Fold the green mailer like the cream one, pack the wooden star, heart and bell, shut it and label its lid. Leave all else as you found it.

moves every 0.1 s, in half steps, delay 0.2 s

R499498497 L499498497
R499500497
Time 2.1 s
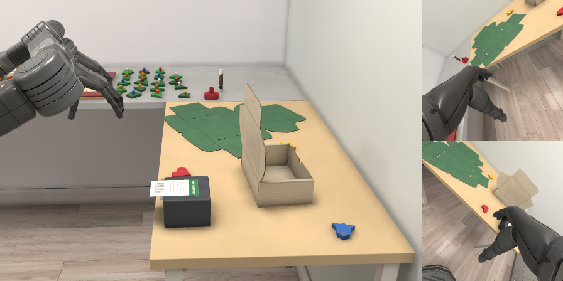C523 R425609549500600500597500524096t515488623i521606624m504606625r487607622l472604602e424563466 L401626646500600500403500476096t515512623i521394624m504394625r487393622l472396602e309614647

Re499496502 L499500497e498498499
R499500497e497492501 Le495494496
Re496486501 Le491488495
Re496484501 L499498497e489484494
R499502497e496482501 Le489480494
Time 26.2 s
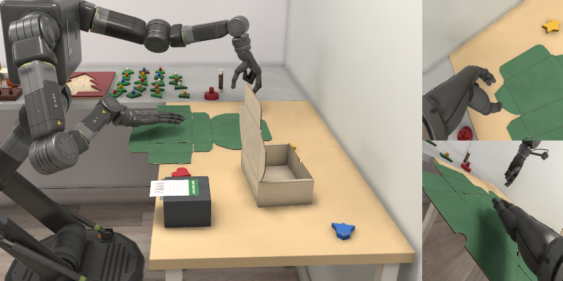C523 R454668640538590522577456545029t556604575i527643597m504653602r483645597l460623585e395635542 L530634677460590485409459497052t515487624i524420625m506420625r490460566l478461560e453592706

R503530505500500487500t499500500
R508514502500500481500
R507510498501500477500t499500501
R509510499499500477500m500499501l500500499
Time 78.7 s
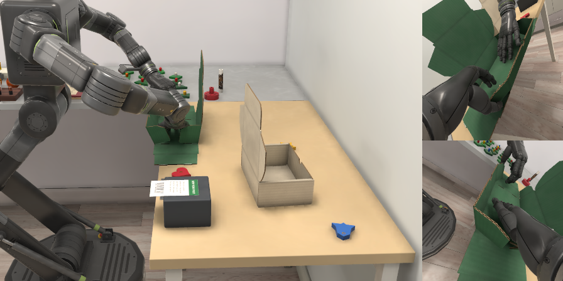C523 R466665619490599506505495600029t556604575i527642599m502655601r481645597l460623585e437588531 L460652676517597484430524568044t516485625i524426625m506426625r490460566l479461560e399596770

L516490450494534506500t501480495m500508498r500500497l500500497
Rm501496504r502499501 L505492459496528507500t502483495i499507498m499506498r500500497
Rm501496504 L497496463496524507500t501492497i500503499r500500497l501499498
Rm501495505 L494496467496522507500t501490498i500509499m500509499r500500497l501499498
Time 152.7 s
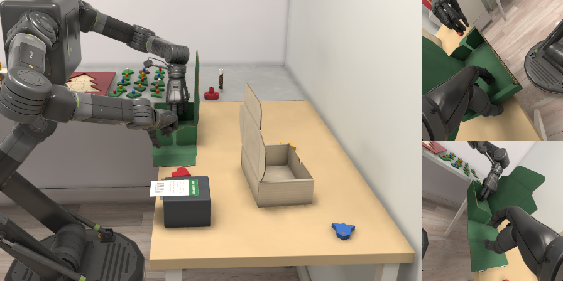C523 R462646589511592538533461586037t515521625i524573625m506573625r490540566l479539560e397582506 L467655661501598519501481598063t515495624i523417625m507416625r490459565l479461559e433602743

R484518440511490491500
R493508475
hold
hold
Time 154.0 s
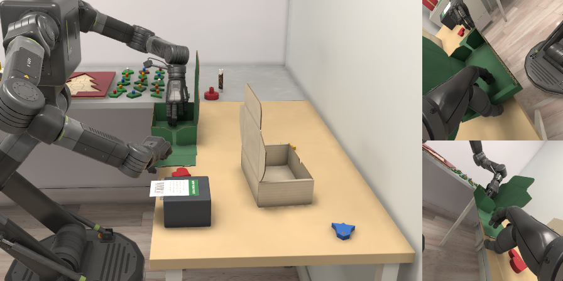C523 R459659576514582556520442579037t515521625i524573625m506573625r490540566l479539560e392591508 L467655661500598519501481598064t515495624i523417625m507416625r490459565l479461559e432603743

R505444516500494500500e495492496
R509424518498492499500e496486494
R510412528498488499500e503488497
R510408541496488501500
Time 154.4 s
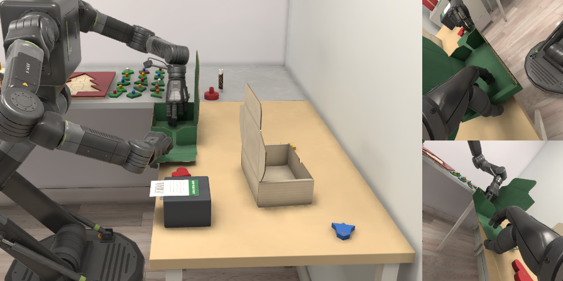C523 R460654582514581557519441579038t515520625i524573625m506573625r490540566l479539560e390594509 L467655661501598519501481598064t515495624i523417625m507416625r490459565l479461559e432602743

R509414556493488502500t499501500
R511420569491488501500
R514432582489488501500
R515442589487488502500t499503499
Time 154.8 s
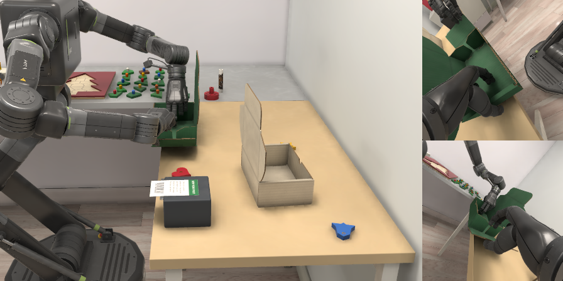C523 R461638589509582556512443581039t516519625i524573625m506573625r490540566l479539560e392592508 L467655661501598519501481598064t515495624i523417625m507416625r490459565l479461559e432602743

R516456593484488503500
R516468593480488502500t499503499
R513482590479488501500t499503500
R511492583477490501500
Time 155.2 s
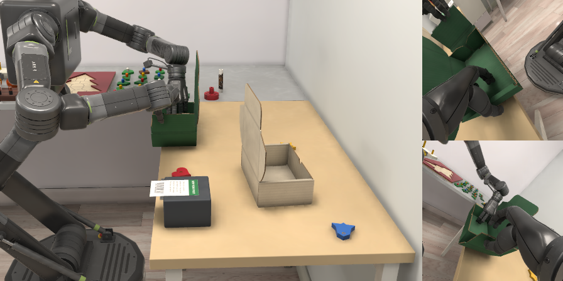C523 R464627604504587549506451587038t515520624i524573625m506573625r490540566l479539560e403595512 L467655661501598519501481598064t515495624i523417625m507416625r490459565l479461559e432602743

R507498557481494500500
R503498528
hold
hold
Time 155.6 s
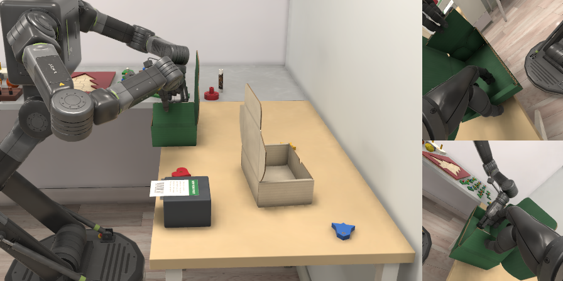C523 R466625619500593536500464593037t515521624i524573625m506573625r490540566l479539560e419599521 L468655661500598518501481598064t515495624i523417625m507416625r490459565l479461559e432602743

hold
Rt500502500
hold
R497500501
Rt501501499
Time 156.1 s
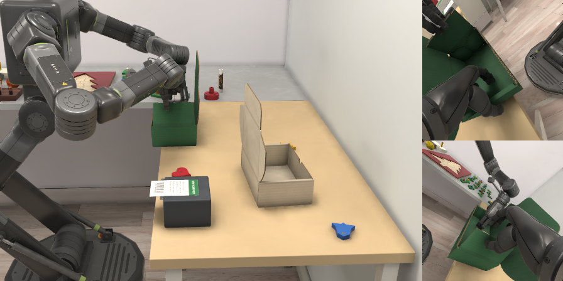C523 R466625619500594535500465594037t514521625i524573625m506573625r490540566l479539560e420599522 L467655661501598519501481598064t515495624i523417625m507416625r490459565l479461559e432602743

hold
hold
Rt501501500
hold
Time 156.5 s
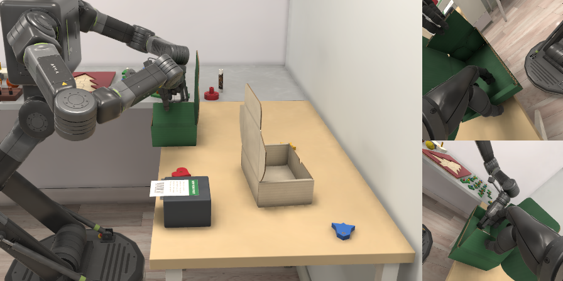C523 R466625619500594535500465594037t514521624i524573625m506573625r490540566l479539560e419599522 L467655661500598519501481598064t515495624i523417625m507416625r490459565l479461559e432602743

R499496491t501496500i500505500m500505500
R501488465501496496500t502495500e480482479
R501480437503494490500t502495500e465472466
R502476423504492489500
R502480415501494492500
